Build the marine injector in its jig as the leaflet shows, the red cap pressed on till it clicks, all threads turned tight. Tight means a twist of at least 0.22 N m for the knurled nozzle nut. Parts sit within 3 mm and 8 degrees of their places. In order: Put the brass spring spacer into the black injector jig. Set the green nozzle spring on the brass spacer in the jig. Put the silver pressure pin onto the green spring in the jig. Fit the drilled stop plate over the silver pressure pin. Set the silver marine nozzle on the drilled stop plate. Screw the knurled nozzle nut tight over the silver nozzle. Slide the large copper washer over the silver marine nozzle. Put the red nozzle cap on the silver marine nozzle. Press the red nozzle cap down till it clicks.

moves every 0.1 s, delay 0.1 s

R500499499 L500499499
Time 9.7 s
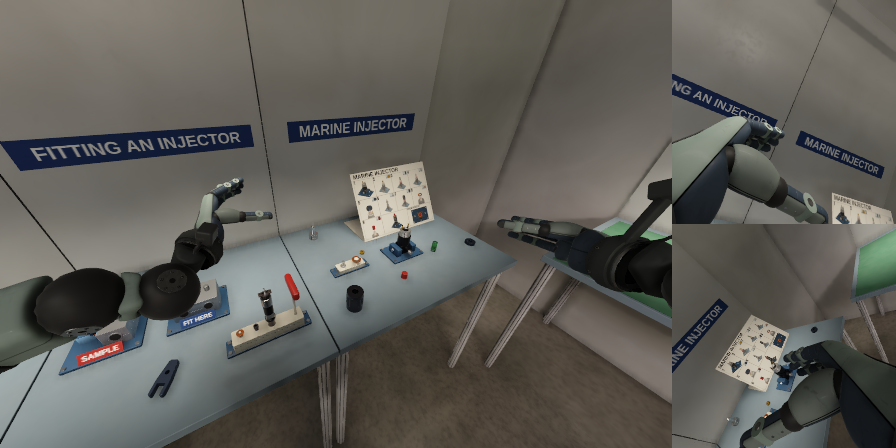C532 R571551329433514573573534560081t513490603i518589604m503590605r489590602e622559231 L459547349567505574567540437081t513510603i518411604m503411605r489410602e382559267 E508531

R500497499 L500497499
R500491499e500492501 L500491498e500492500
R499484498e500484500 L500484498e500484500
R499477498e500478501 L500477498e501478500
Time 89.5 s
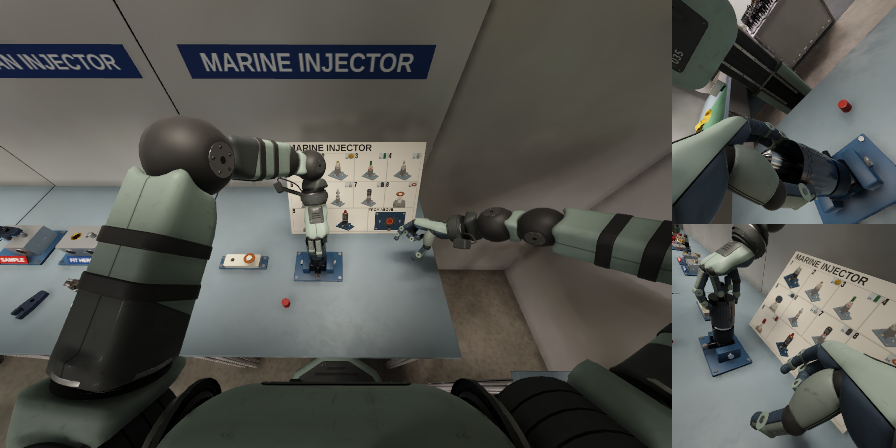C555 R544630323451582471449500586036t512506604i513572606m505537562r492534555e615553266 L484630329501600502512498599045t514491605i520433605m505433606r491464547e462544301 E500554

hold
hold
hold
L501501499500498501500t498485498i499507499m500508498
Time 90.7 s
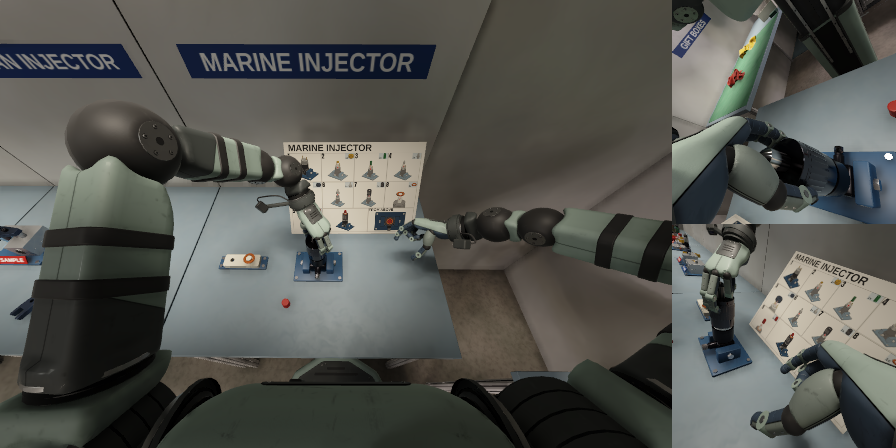C555 R544630322451582471449500586036t512506604i513572606m505537562r492534555e615553266 L485631329499600502419498559054t513495605i520428605m505428606r491464547e440537299 E500554

L500499499500448500500t500503500i500495500r501501504
L499500499501448500500r501501505
L499500500501447500500t499500500r500501504
L499499500501447500500r500501504
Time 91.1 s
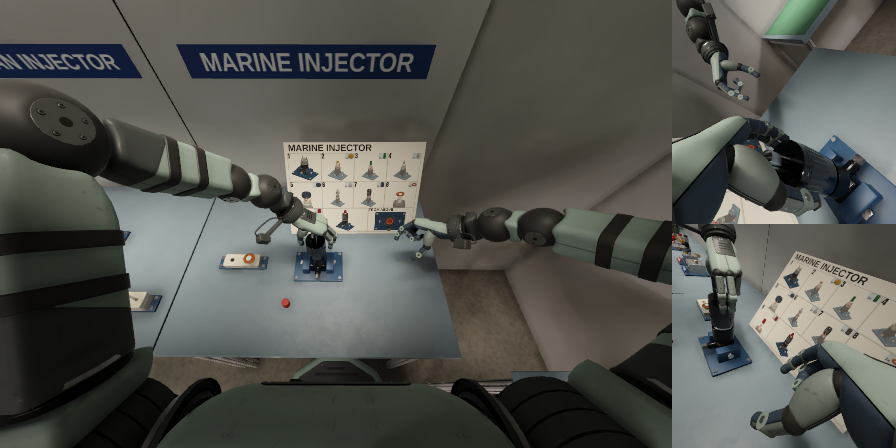C555 R544630322451582471449500586036t512506604i513572606m505537562r492534555e615553266 L485631329499600501403499476063t513498605i520423605m505423606r492466554e430530293 E500554

L499499500501447500500r500500502e502488491
L499499500501447500500
L500499500501448500500e529489497
L500499500501450500500e530497503
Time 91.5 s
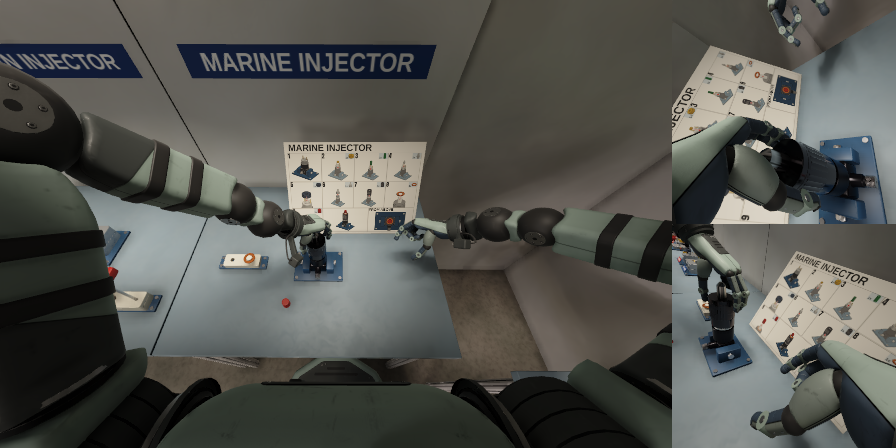C555 R544630323451582471449500586036t512506604i513572606m505537562r492534555e615553266 L485631329499600501439500421063t512498605i520423605m505423606r492466555e436525290 E500554

L500499501501451499500e528508510
L499499501501451499500e534514513
L499499501500450500500e548513509
L500499500500448500500e552513505
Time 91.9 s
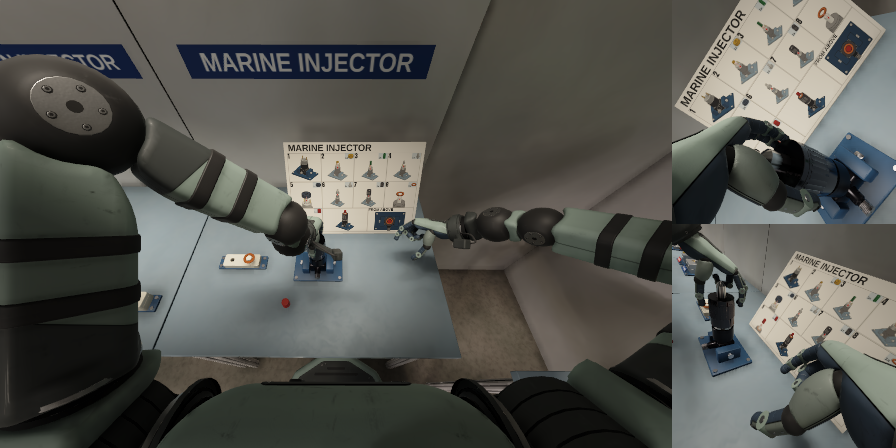C555 R544630323451582471449500586036t512506604i513572606m505537562r492534555e615553266 L485631329500600501504501400063t512498605i520423605m505423606r492466555e450528293 E500554

L500499499500447500500
L499500498501461500500
L498500499501482500500
L498500499
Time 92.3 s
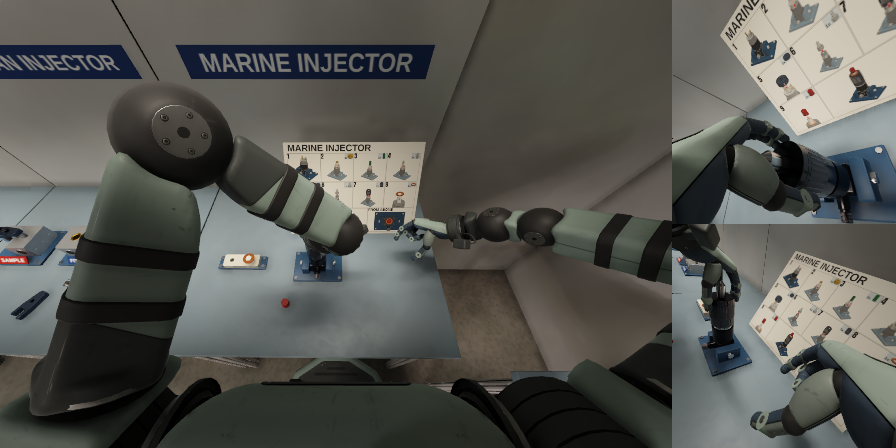C555 R543631323451582471449500586036t512506604i513572606m505537562r492534555e614553266 L485631329500600502555501416063t512498605i520423605m505423606r492466555e463532294 E500554

hold
hold
hold
hold
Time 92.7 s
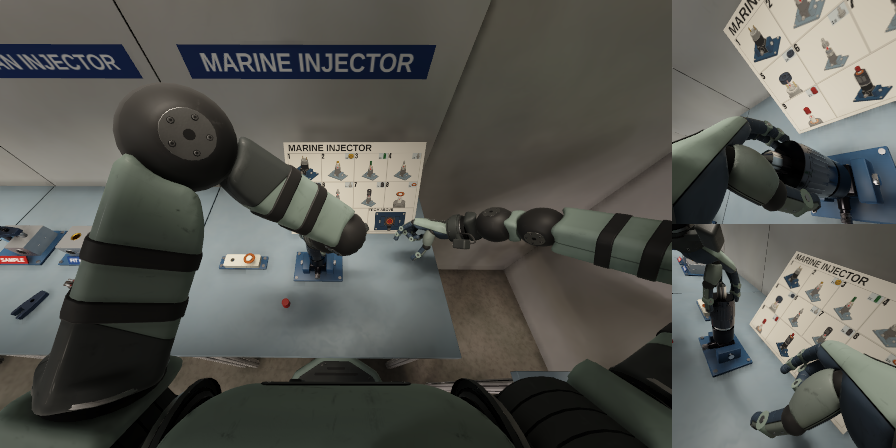C555 R544630323451582471449500586036t512506604i513572606m505537562r492534555e615553266 L485631329500600502555501417063t512498605i520423605m505423606r492466555e463532294 E500554

hold
L499500499
hold
hold
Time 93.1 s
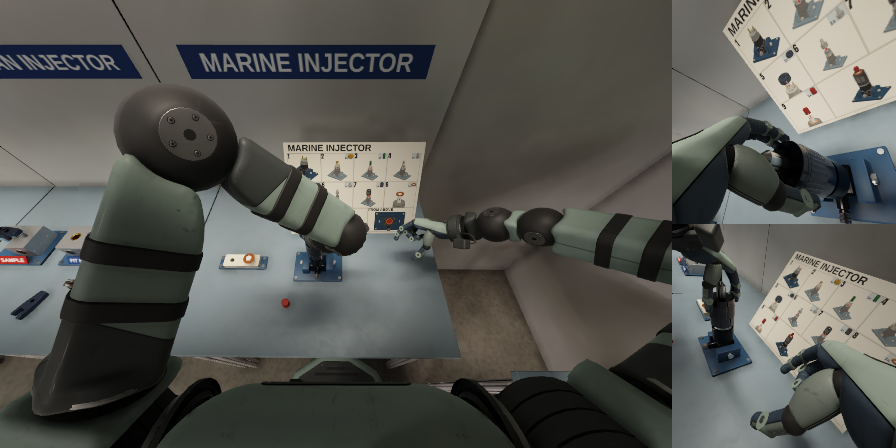C555 R544630323451582471449500586036t512506604i513572606m505537562r492534555e615553266 L485631329500600502555501417063t512498605i520423605m505423606r492466555e464532294 E500554

hold
Lt500499500i500502500m500502500
Lt500497500i500504500m500505500
Li500504500
Lt500497500i500504500m500505500
Lt500497500i500504500m500505500
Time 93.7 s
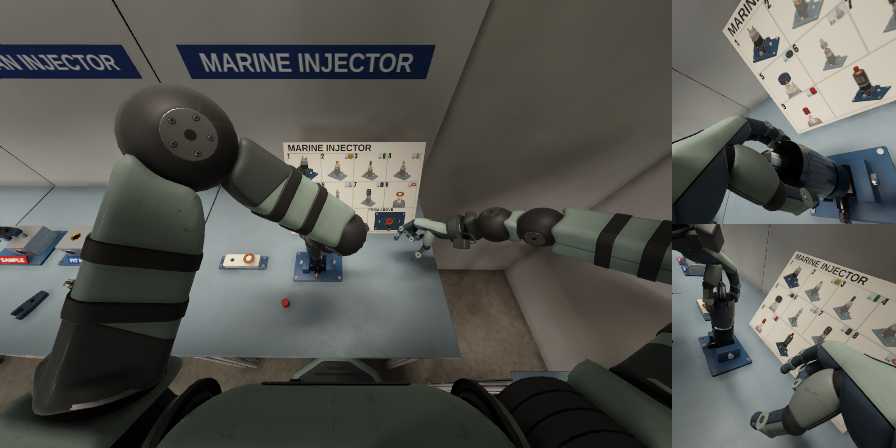C555 R544630323451582471449500586036t512506604i513572606m505537562r492534555e615553266 L485631329500600501555501416054t513495605i520428605m505429606r492466555e464532294 E500554

Lt500497500i500505500m500505500
Lt500497500i500505500m500505500
Lt500497500i500505500m500500499
Lt500496500i500502500
Lm500503499
Lt500489499i499505499m500508499r500500498
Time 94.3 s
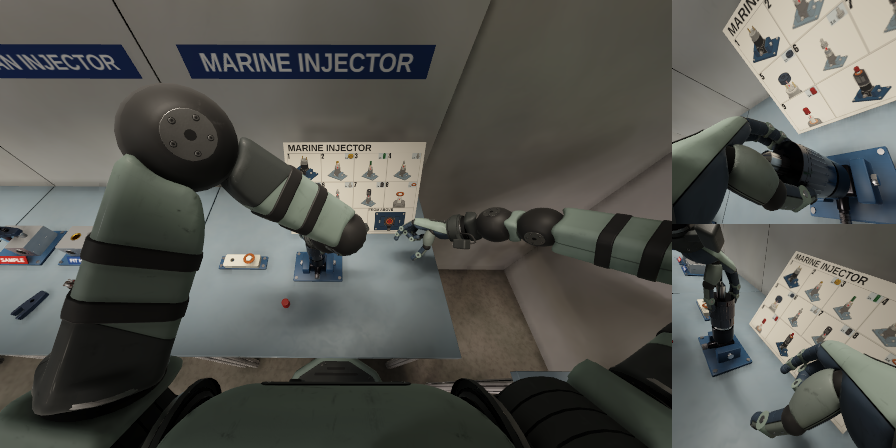C555 R544630322451582471449500586036t512506604i513572606m505537562r492534555e615553266 L485631329500600502555501417047t513492605i520432605m505432605r492466555e464532294 E500554

Lt501483498i499509499m500511498
L499499498500506500500r500500497
L499499498499525500500t501483498i499510499m500511498e478496503
L499500498499543500500t500483498r500500498
L498500498500551500500r500500498
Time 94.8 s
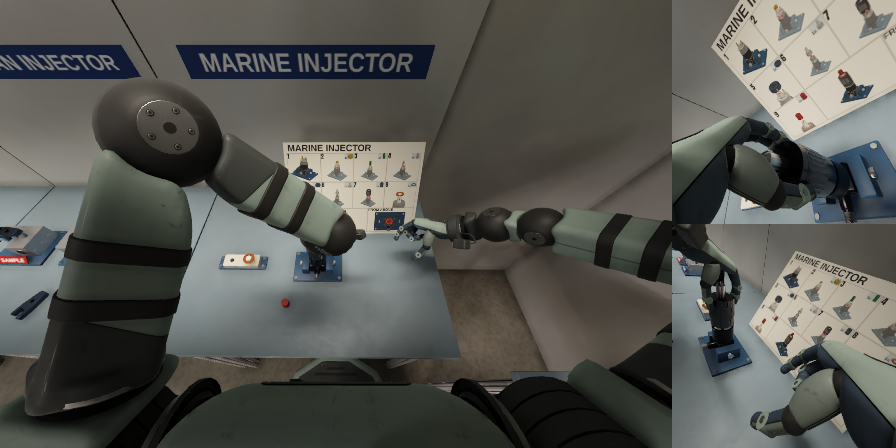C555 R543631322451582471449500586036t512506604i513572606m505537562r492534555e615553266 L485631329500600500516501401045t514491605i520433605m505433605r492466551e455530294 E500554

L498500498500551500500e447491496
L498501498500550500500r500500498e455488490
L499501497500550500500e467489488
L499501498499551500500t498483498r500499498e474496493
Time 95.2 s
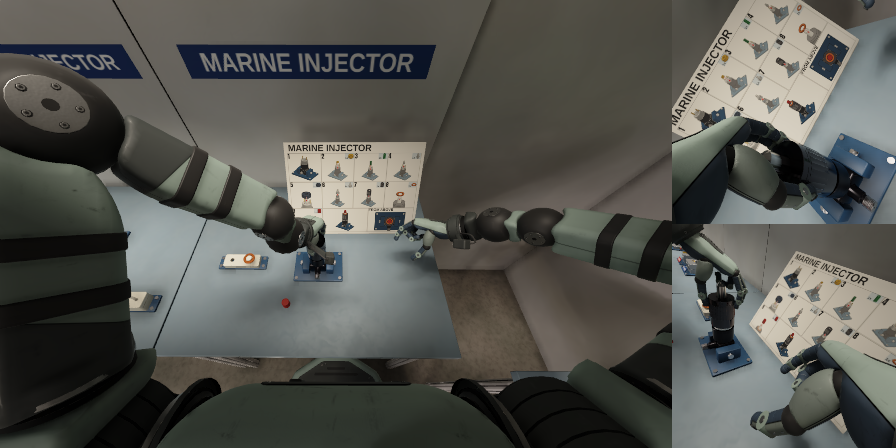C555 R544630323451582471449500586036t512506604i513572606m505537562r492534555e615553266 L485631329499600501454501411045t514491605i520434605m505433605r492466549e437526291 E500554

L499500498499553500500
L498500498499554499500
L498501499500555499500r500499499
L498501499500555500500
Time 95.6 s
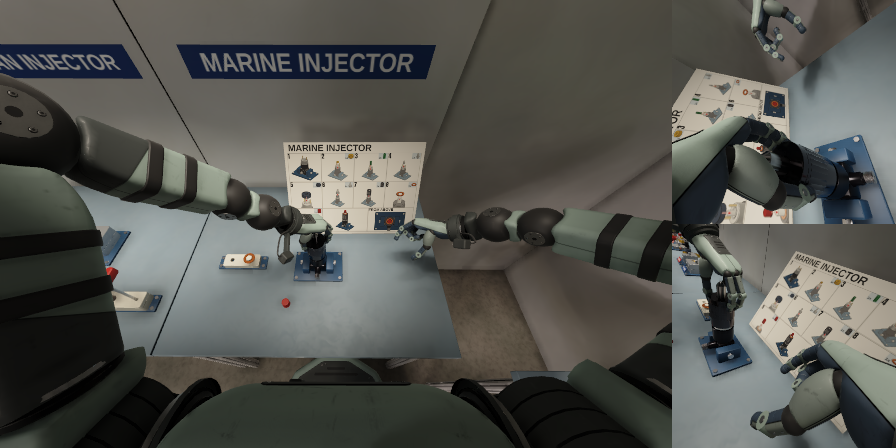C555 R544630323451582471449500586036t512506604i513572606m505537562r492534555e615553266 L485631329500600501402500478045t513491605i520434605m505433605r492465548e428530292 E500554

L499500499500554500500
L499500500500554500500
L499501500500554500500
L499501500500554500500
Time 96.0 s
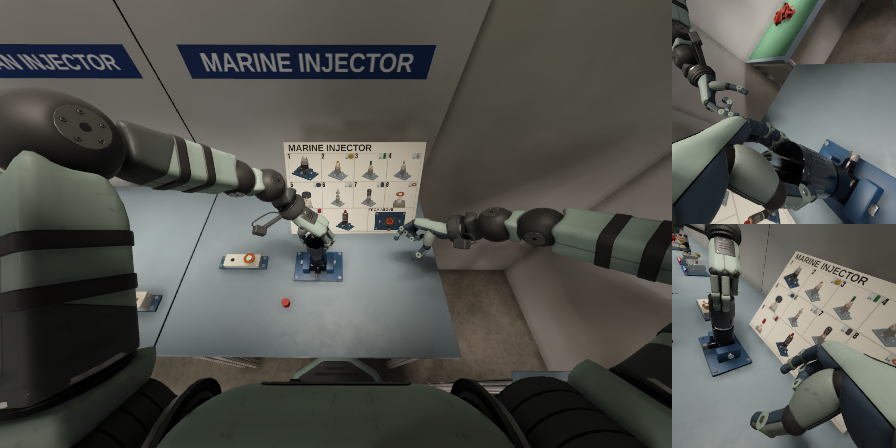C555 R544630323451582471449500586036t512506604i513572606m505537562r492534555e615553266 L485631329500600502415499553045t514492605i520434605m505433605r492464547e435536298 E500554

L500500500501554500500
L500500500501554500500
L500501500500554500500t497482498i499508499m500509499r500499499
L501500500500554501500
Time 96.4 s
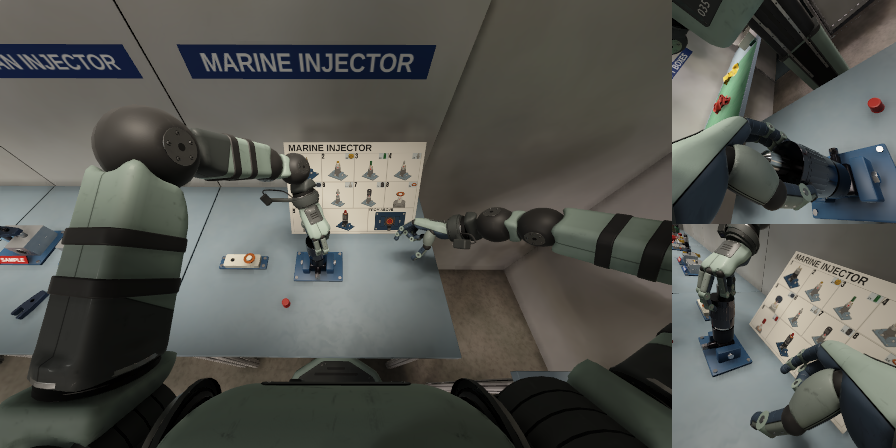C555 R544630323451582471449500586036t512506604i513572606m505537562r492534555e615553266 L484631329501600501477499597045t514492605i520434605m505433605r492464547e452542302 E500554

L501500500501552501500
L502500499501535500500
L502500499
L501501499500503500500
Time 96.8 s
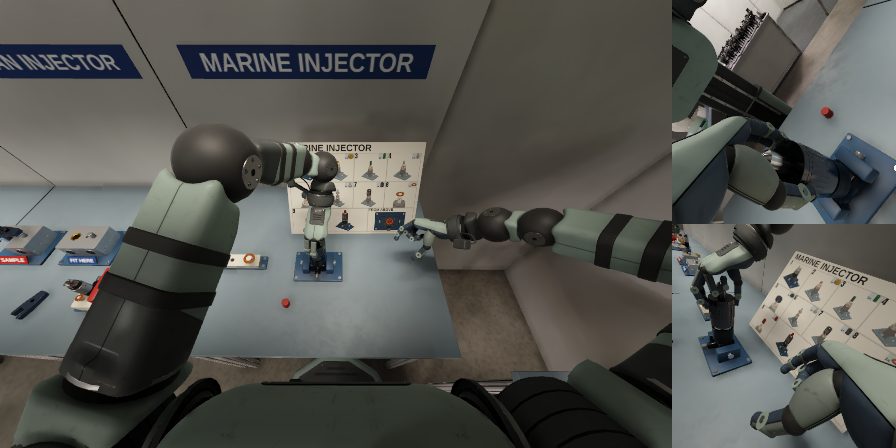C555 R544630322451582471449500586036t512506604i513572606m505537562r492534555e615553266 L484631329500600501518498598046t514491605i520434605m505433606r492463547e465544300 E500554

hold
hold
L502500499501497501500t498486498i500507499m500508498
L502500499501491501500t499495500i500503500m500503500
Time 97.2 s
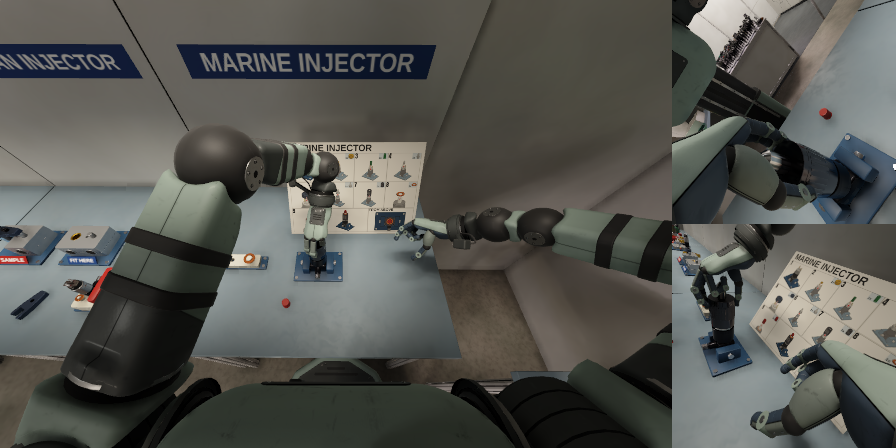C555 R544630322451582471449500586036t512506604i513572606m505537562r492534555e615553266 L484631329500600501516499599046t513492605i521434605m506433606r492463547e465545300 E500554

L502500499501474500500t500501500i499500500m499500500
L502501498501456500500i499499500m499500500
L501500499501447500500t500501500m500499500
L499499499500446500500i500499500
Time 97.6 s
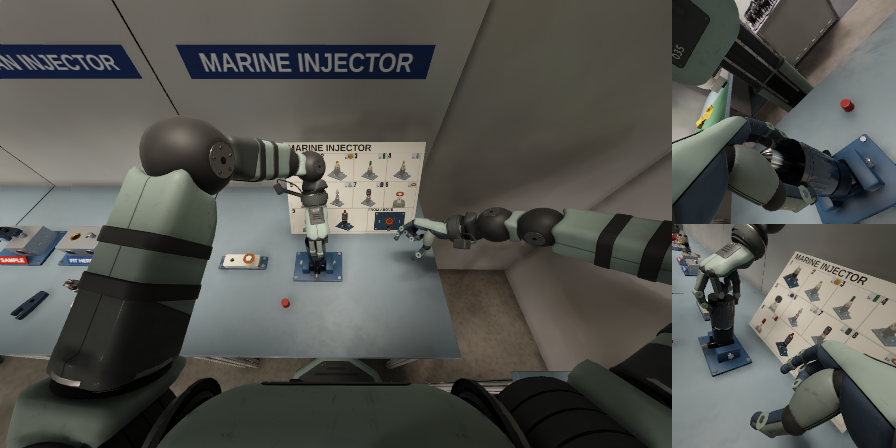C555 R544630322451582471449500586036t512506604i513572606m505537562r492534555e615553266 L485631328500600502465498594049t513494605i520432606m505432606r492463547e452542301 E500554

L499499499500447500500t501502500i500497500m500497500
L500499499500447500500t500505500i500492500m500493500r500501502
L500499499500448500500t500506500i500492500m500492500r500502505e463486488
L500499499500448500500t500503500r500503505
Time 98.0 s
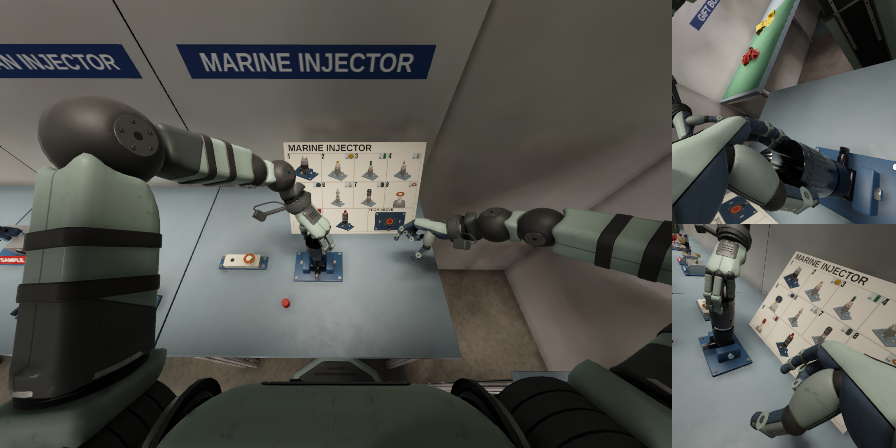C555 R544630322451582471449500586036t512506604i513572606m505537562r492534555e615553266 L485631329499600502406499534062t513499605i520424606m505424606r492465550e436535298 E500554

L499499500500447500500m500497499r500502505
L499499500501447500500m500499499r500501504
L499499500501448500500r500500503
L499499500501448500500
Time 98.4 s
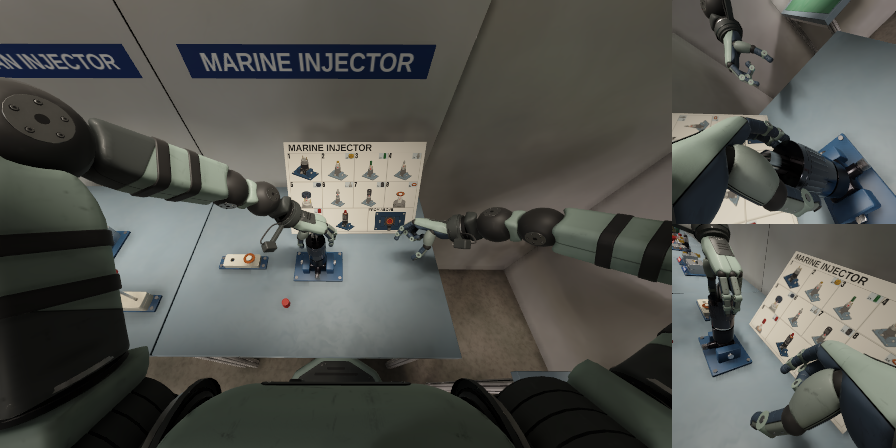C555 R544630322451582471449500586036t512506604i513572606m505537562r492534555e615553266 L485631329499600501405500467063t513499605i520423606m505423605r492467554e429529292 E500554

L500499500500447500500
L500500500500447500500r500500501e528489498
L500499500501449500500e527499504
L500498501501451500500e527508510
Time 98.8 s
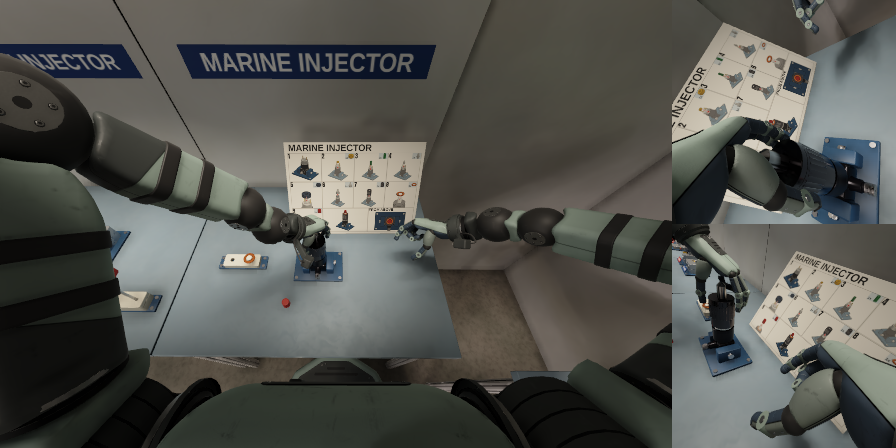C555 R544630323451582471449500586036t512506604i513572606m505537562r492534555e615553266 L485631329499600501454500411063t513499605i520423606m505423605r492466555e437525291 E500554

L499499501501451500500e535514513
L499499501501450500500e548513509
L500499500500448500500
L500499499500447500500
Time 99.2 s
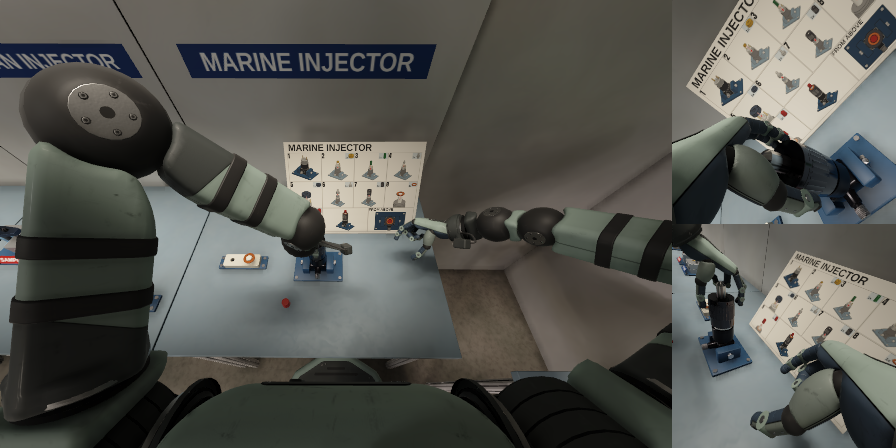C555 R544630323451582471449500586036t512506604i513572606m505537562r492534555e615553266 L485631329500600500523500403063t513499605i520423606m505423605r492466556e455529294 E500554

L499500498501461500500
L499500498501483500500
L497500499500496500500
hold
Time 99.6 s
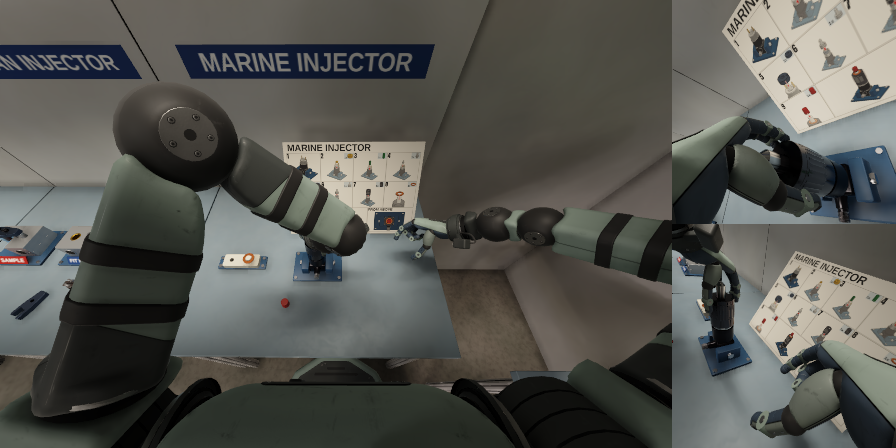C555 R543630323451582471449500586036t512506604i513572606m505537562r492534555e614553266 L485631329500600501555501417063t513499605i520423606m505423605r492466556e464532293 E500554

Lt500501500m500501500
Lt500497500i500503500m500504500
Li500504500m500505500
Lt500496500m500505500
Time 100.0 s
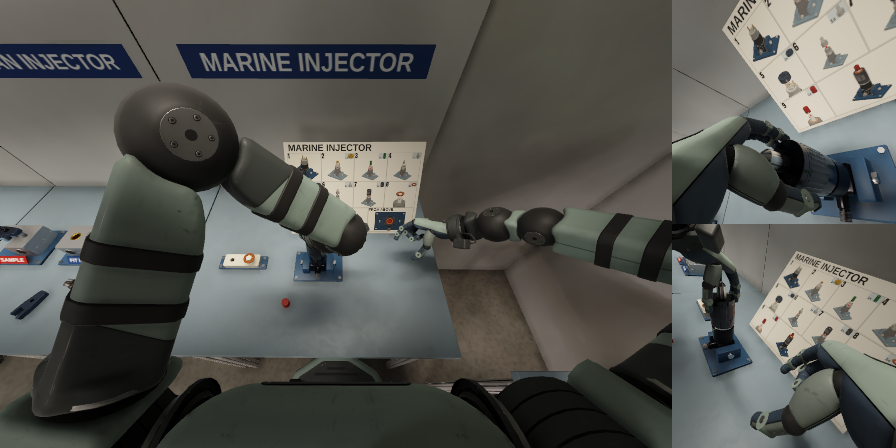C555 R544630323451582471449500586036t512506604i513572606m505537562r492534555e615553266 L485631329500600501555501417059t513497605i520425606m505426605r492466556e464532293 E500554

Lt499496500i500504500m500505500
Li500504500m500505500
L499499499t500496500i500504500m500505500
Li500504500m501500500
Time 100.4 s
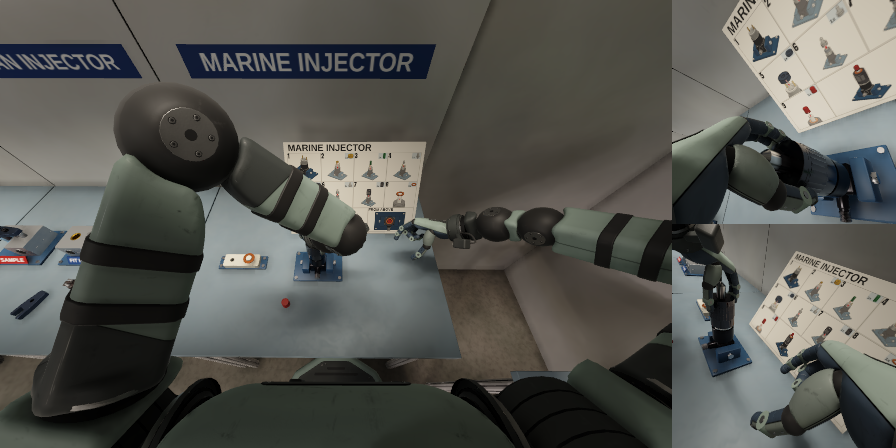C555 R544630322451582471449500586036t512506604i513572606m505537562r492534555e615553266 L485631329500600501555501417049t513493605i520431606m506430605r492466556e464532293 E500554

Lt500496500i500505500m500499500
Lt500501500i500502500
Lt500496500i499502500m500504500r500500499
Lt501489499i499506499m500507499r500500498
Lt501482498i499509499m500510498r500500497
L499500499500515500500
L499500499500536500500t501482498i499510499m500511498r500500498
L498500499500549500500m500510498r500500498e451492505
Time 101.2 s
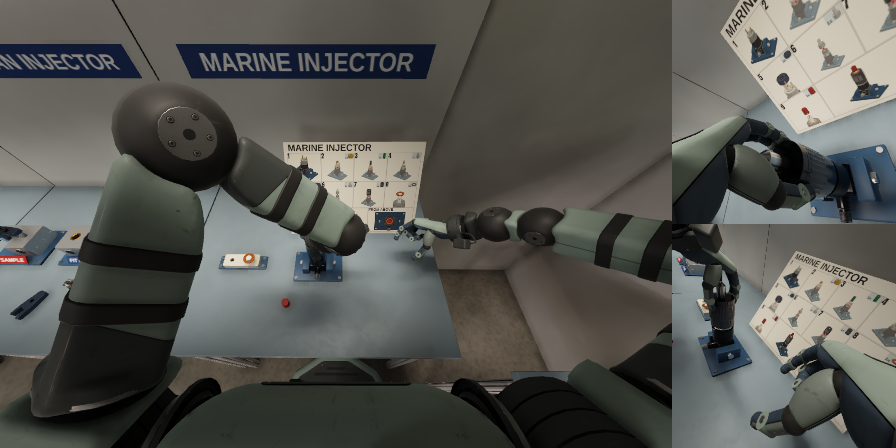C555 R544630323451582471449500586036t512506604i513572606m505537562r492534555e614553266 L485631329499600501542501409046t513490605i520433605m505432605r492466553e459530293 E500554

L498500498500551499500r500500498e443494503
L498501498500550500500t500482497r500500498e450490494
L499501498500550500500e463489489
L499501498499551500500t498482497r500500498e471493491
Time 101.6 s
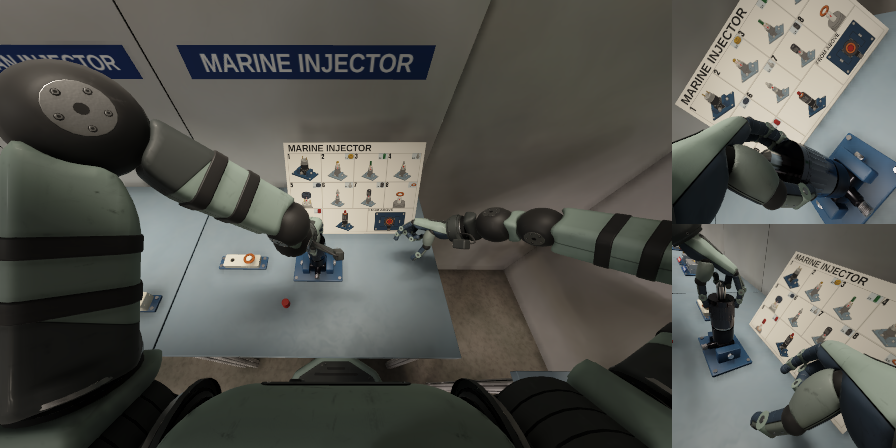C555 R544630323451582471449500586036t512506604i513572606m505537562r492534555e615553266 L485631329500600501471501404045t514491605i520433605m505432605r492466550e440526291 E500554

L499501498499552500500
L499501499500554500500
L498501499500555499500r500499499
L498500499500555499500
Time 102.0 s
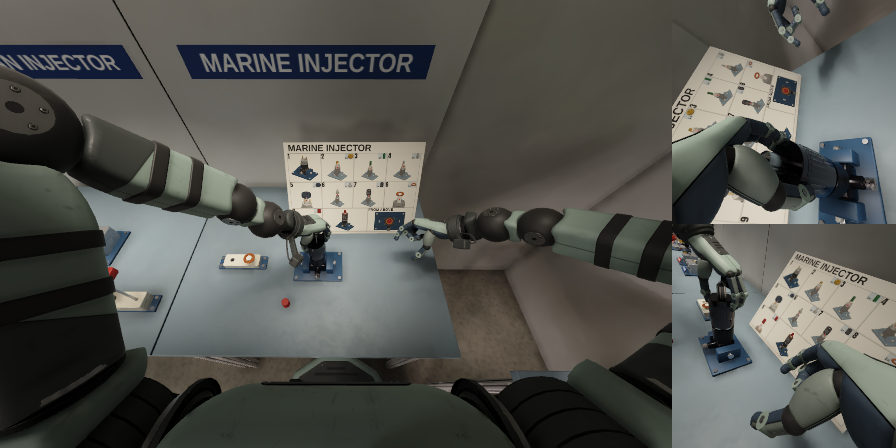C555 R544630323451582471449500586036t512506604i513572606m505537562r492534555e615553266 L485631329499600501413500450045t513491604i520433605m505433605r492466549e428529292 E500554

L499501499500554500500
L499501500500554501500
L499500500500554501500r500499499
L499500500500555500500
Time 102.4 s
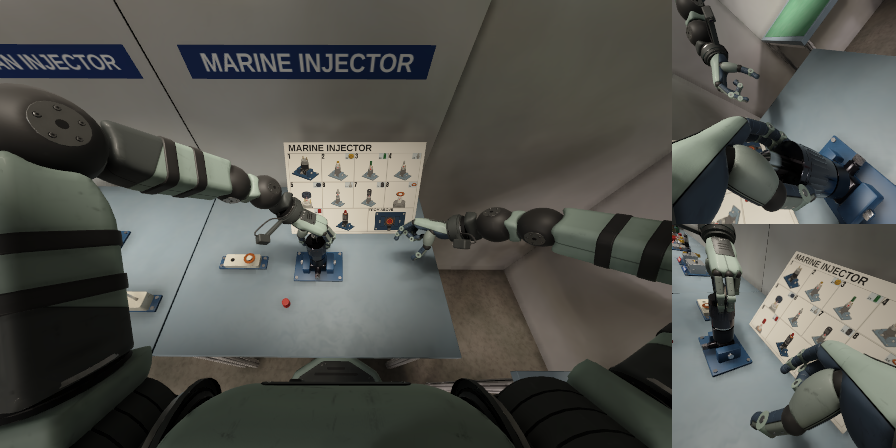C555 R544630323451582471449500586036t512506604i513572606m505537562r492534555e615553266 L485631329500600502403499526046t513491604i520433605m505433605r492465548e434535298 E500554

L500501500500555500500
L500500500500554501500
L500500499500554501500
L500501499500554500500
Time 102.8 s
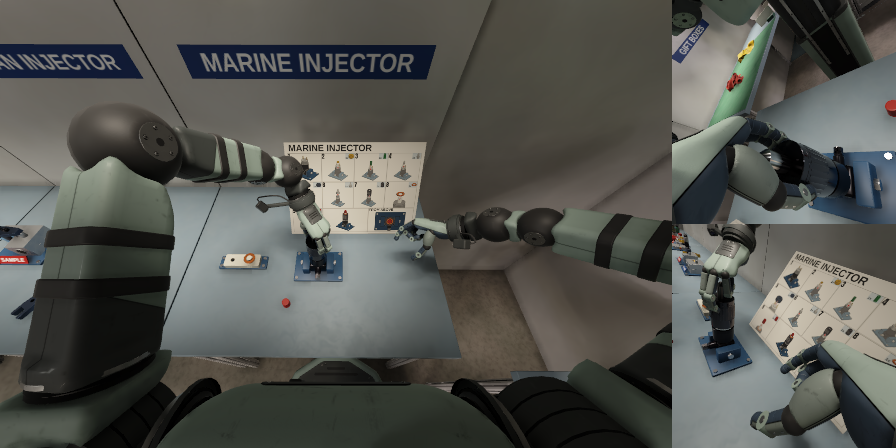C555 R544630323451582471449500586036t512506604i513572606m505537562r492534555e615553266 L485631329500600502450498587045t514491604i520433605m505433605r492464547e450542302 E500554

L500501499500554500500
L501500499501545501500
L501500499501525501500
Lt497482498r500499500
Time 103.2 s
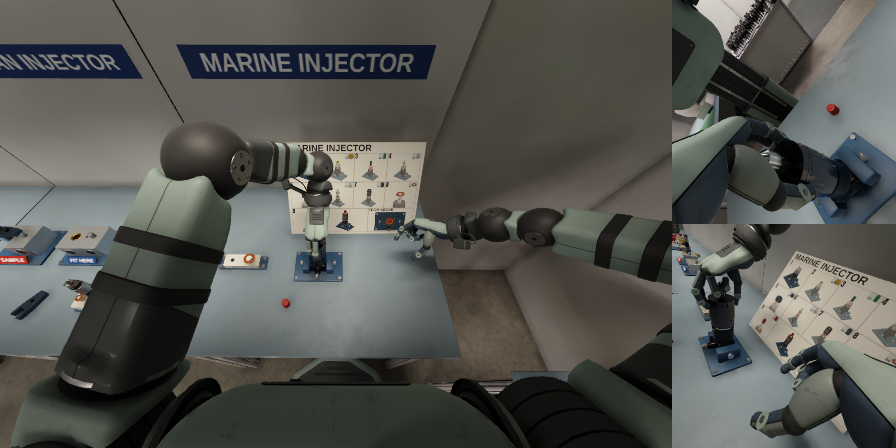C555 R544631322451582471449500586036t512506604i513572606m505537562r492534555e615553266 L484631329501600502518498598046t514491604i520433605m505433605r492464547e465544300 E500554

hold
hold
L501500499500497501500t498490499i500505499m500505499
L502500499500491501500t501499500i500501500m500501500
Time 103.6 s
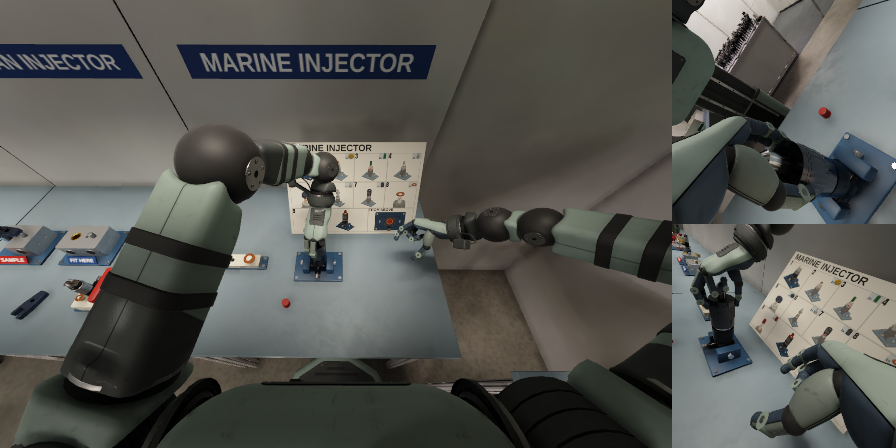C555 R544630322451582471449500586036t512506604i513572606m505537562r492534555e615553266 L484631329501600502517498598046t513491605i520433605m505432605r492464547e466545300 E500554

L501500498500474501500t501501500i500499500m500499500r500501500
L501500498500457501500
L499500499500448501500t501500500i499499500m500499500
L499499499500447500500t501501500
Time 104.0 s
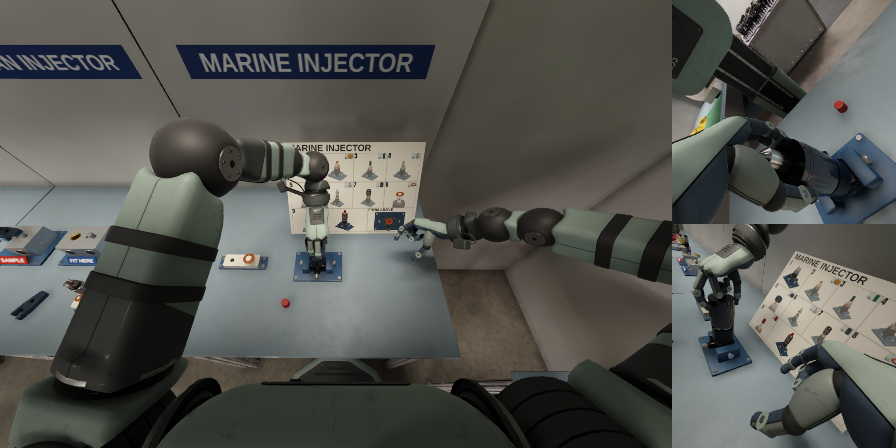C555 R544631322451582471449500586036t512506604i513572606m505537562r492534555e615553266 L485631329500600502474498597049t513493605i521431605m505431605r492464547e452542302 E500554

L499499499501447500500t501504500i500495500m500496500
L500499499500448500500t500507500i500491500m500493500r500501504e459486491
L500499499500448500500t499505500i500493500r500502505
L500499499500448500500t499502500r500502505
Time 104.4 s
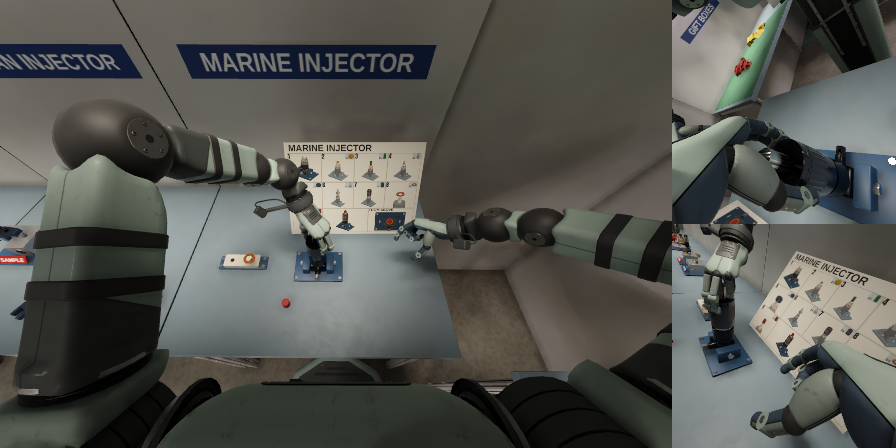C555 R544631322451582471449500586036t512506604i513572606m505537562r492534555e615553266 L485632329499600502414499551060t514498605i520424606m506426605r492465549e435536298 E500554

L500499499501448500500r500500504
L499499500501447500500r500500503
L499499500501447500500
L499499500500447500500
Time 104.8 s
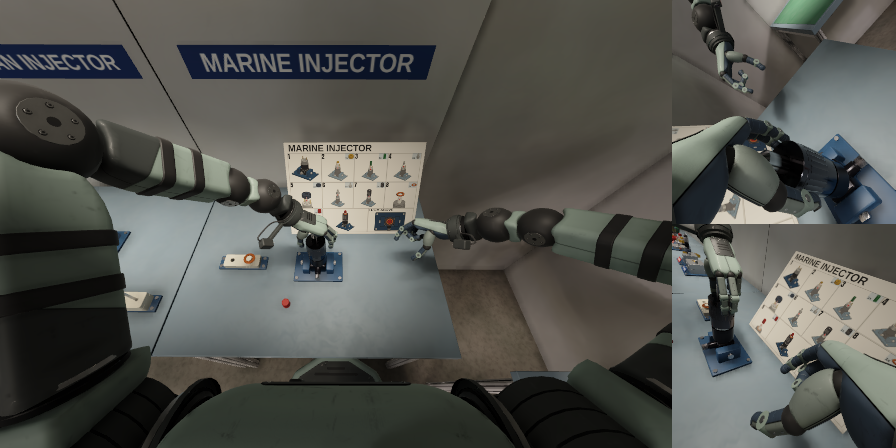C555 R544631322451582471449500586036t512506604i513572606m505537562r492534555e615553266 L485632329499600501403499477063t513499605i520423605m506424605r492466554e428530292 E500554

L500499500500448500500r500500501e517488494
L500500500501448500500e527491498
L500499500501449500500e528499504
L500499501501451500500e529508510
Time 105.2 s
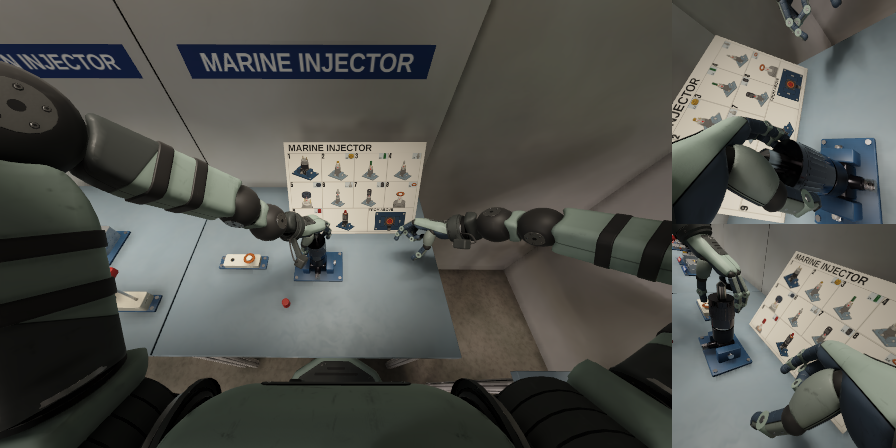C555 R544630323451582471449500586036t512506604i513572606m505537562r492534555e615553266 L485632329499600501445500416063t513499605i520423605m506424605r492466555e437526291 E500554

L499499501501451500500e535514514
L499499501501450500500
L500499500501448500500e556510503
L500499499500447500500
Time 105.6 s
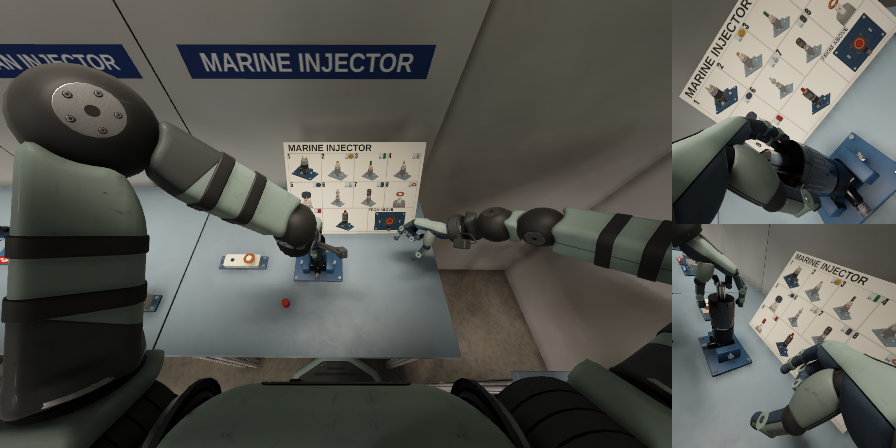C555 R544631323451582471449500586036t512506604i513572606m505537562r492534555e615553266 L485631329500600501523501403063t513499605i520423605m506424605r492466555e455530294 E500554

L499500498500461500500
L498500499501482500500
hold
hold
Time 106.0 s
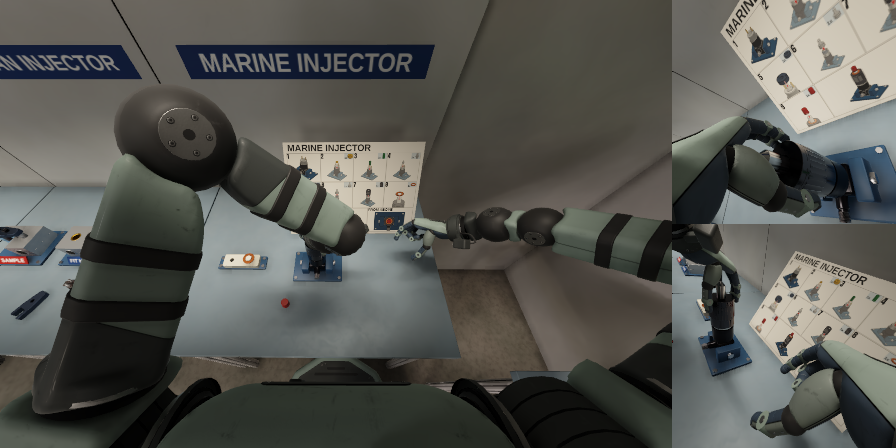C555 R543630323451582471449500586036t512506604i513572606m505537562r492534555e614553266 L485631329500600502555501416063t513499605i520423605m506424605r492466555e463533294 E500554

hold
hold
Lt500498500i500502500m500503500
Lt500495500i500504500m500505500
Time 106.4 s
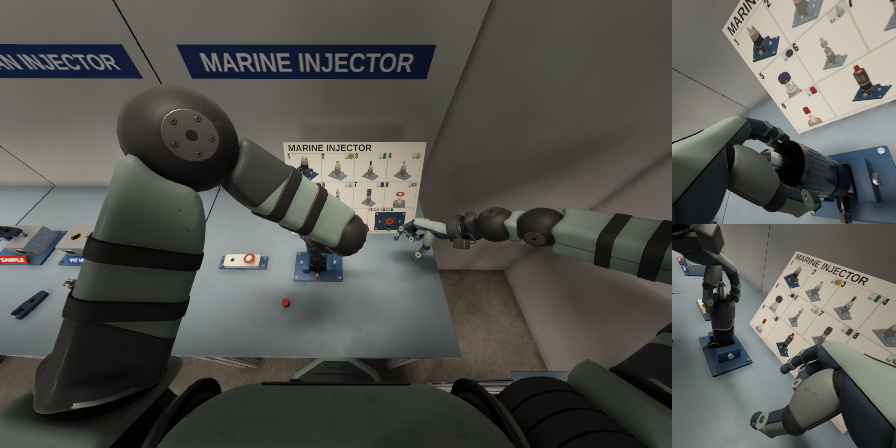C555 R544630323451582471449500586036t512506604i513572606m505537562r492534555e615553266 L485631329500600501555501416062t513498605i520423605m506424605r492466555e463533294 E500554

Li500504500m500505500
Lt500495500i500504500m500505500
Lt499496500i500504500m500505500
Lt499496500i500505500m500505500
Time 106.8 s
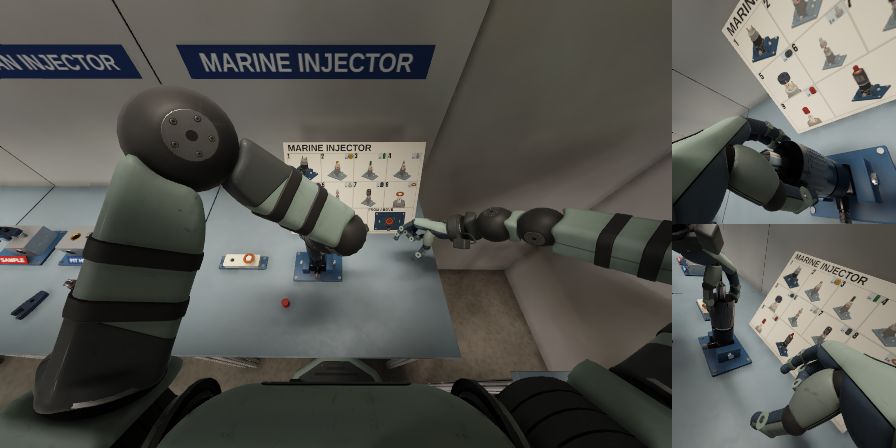C555 R544630323451582471449500586036t512506604i513572606m505537562r492534555e615553266 L485631329500600501555501416052t513493605i520428605m505430605r492466555e464533294 E500554

Lt500496500i500505500m500502500
Lt500501500i500505500m500499500
Li500502500
Lt500491499i499504499m500505499r500500499
Lt501478497i499510499m500511498r500500498
Lt502468493i499515498m499516496r500500497
L499499498500506500500t502469493i499516497
L499500499499526500500t502468492i498517497m499517496r500500498
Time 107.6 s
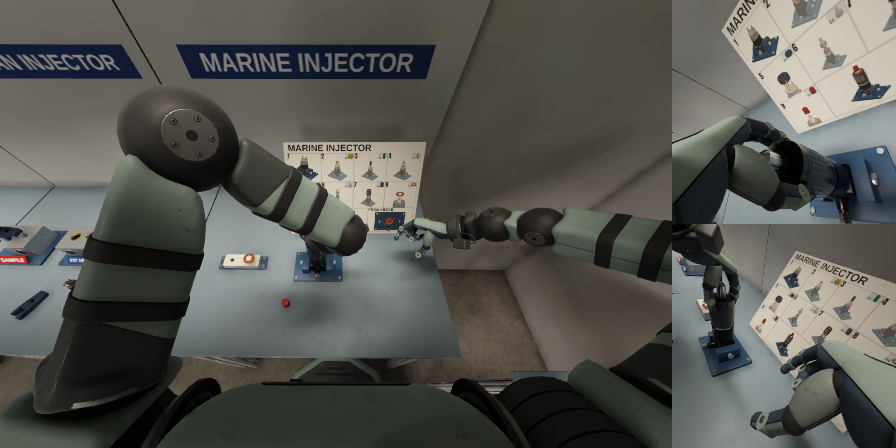C555 R544630322451582471449500586036t512506604i513572606m505537562r492534555e615553266 L485631329500600501554501416045t513490604i520433605m505432605r492466553e463532294 E500554

L498500499499544500500r500500498
L498500498500551500500r500500498
L498501498500551500500e450490496
L498501498500549500500r500500498e459487490
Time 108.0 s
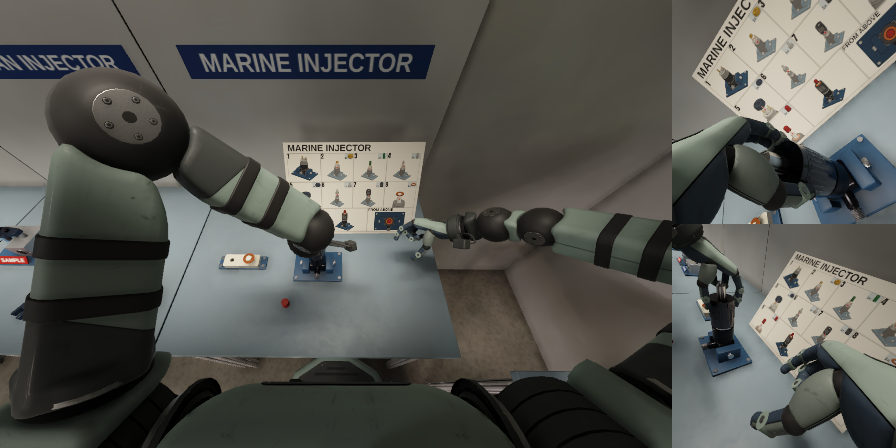C555 R544630323451582471449500586036t512506604i513572606m505537562r492534555e615553266 L485632329499600501487500401044t514490605i520434605m504433605r492466551e445528294 E500554

L498501498500548500500e470489489
L498501498499550500500e473497494
L498501499499554499500t499468491m501516495r500499498
L499501499499556499500
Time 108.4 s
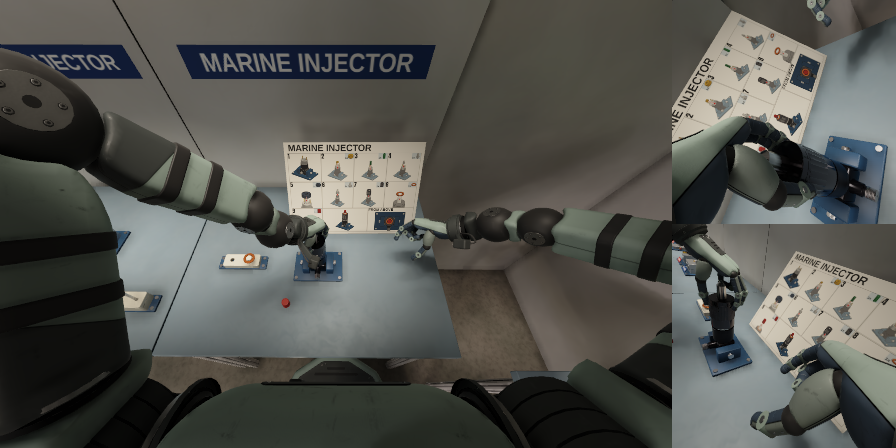C555 R544630323451582471449500586036t512506604i513572606m505537562r492534555e615553266 L485631329498600501432500427044t515490605i520434605m504433605r492466549e432526291 E500554

L499501499500556499500
L499501499500556500500
L499501500500556500500t498467492r500499499
L499501500500556500500
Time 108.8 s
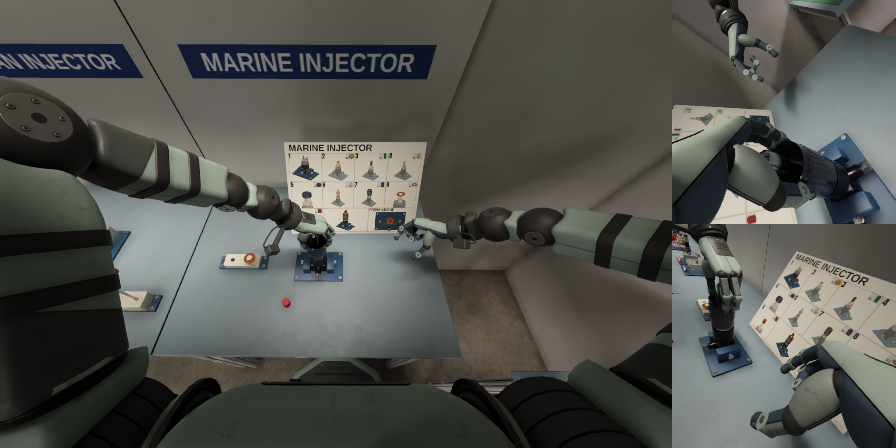C555 R544630323451582471449500586036t512506604i513572606m505537562r492534555e615553266 L485632329499600502400499499044t514490604i520434605m505433605r492465547e431533296 E500554

L499501500500556500500
L500501500500556500500
L500500500500555500500
L500500500500549501500
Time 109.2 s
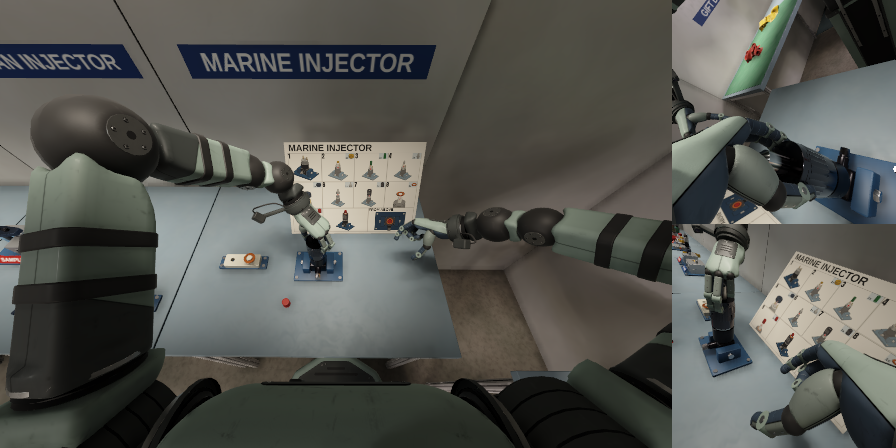C555 R544630323451582471449500586036t512506604i513572606m505537562r492534555e615553266 L485631329501600502437498578044t513491605i520434605m505433605r492464547e445539301 E500554

L501500500500540501500
L501500500500535500500
L501500500500533500500
L501500499500533501500t495467491
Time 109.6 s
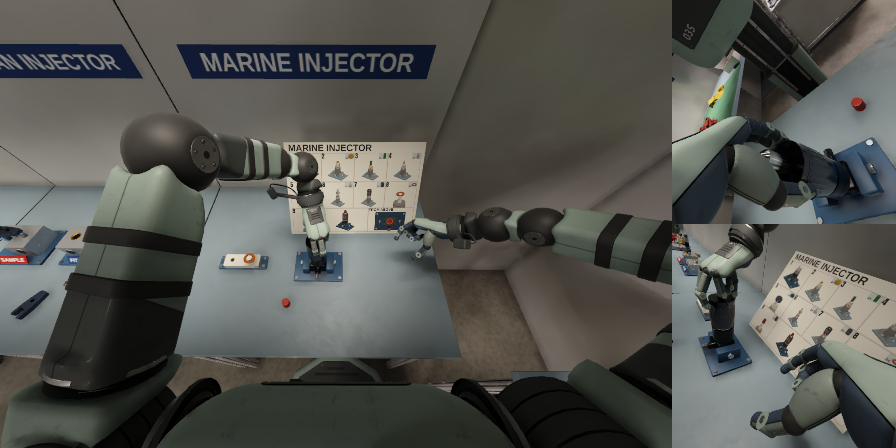C555 R544630323451582471449500586036t512506604i513572606m505537562r492534555e615553266 L485631329501600502485498599044t517490605i520433605m504433605r492464547e457544302 E500554

L501501499500533501500
L500500499500524500500
L500500499500512500500t491468491
hold
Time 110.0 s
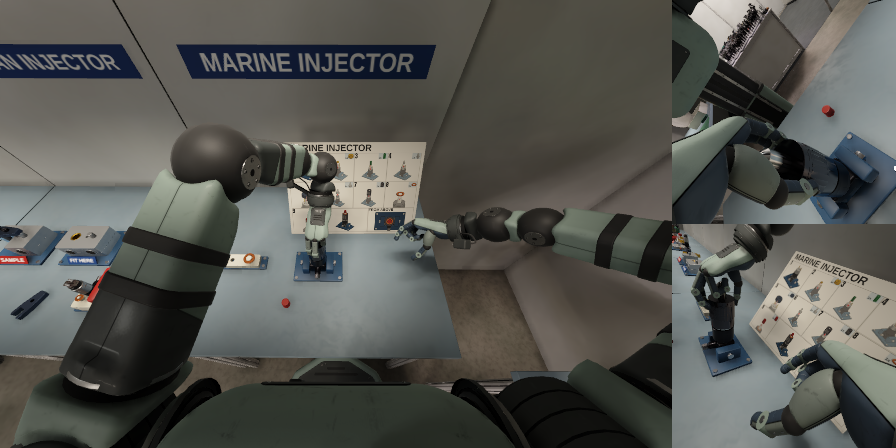C555 R544630323451582471449500586036t512506604i513572606m505537562r492534555e615553266 L485631329501600502516498599043t520490605i519433605m504434605r492464547e465545300 E500554

Lt487468491i500518496m502515496
hold
Rt500499500i500502500 Lt485468490
Rt500495500i500506500
